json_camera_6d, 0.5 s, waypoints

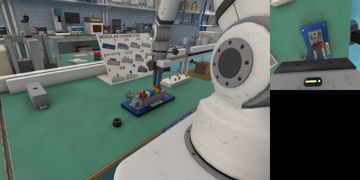R 100 -29 701, -3 90 43, 53 38 -76, 11. Base. Camera 346, 4 -91 -42
{"arm": {"position": [0.100, -0.029, 0.701], "rotation": [0.848, -0.202, 0.491, 0.530, 0.378, -0.759], "gripper": 0.011}, "base": [0.000, 0.000, 0.000]}

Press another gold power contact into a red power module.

{"arm": {"position": [0.100, -0.027, 0.702], "rotation": [0.847, -0.196, 0.493, 0.530, 0.371, -0.763], "gripper": 0.026}, "base": [0.000, 0.000, 0.000]}
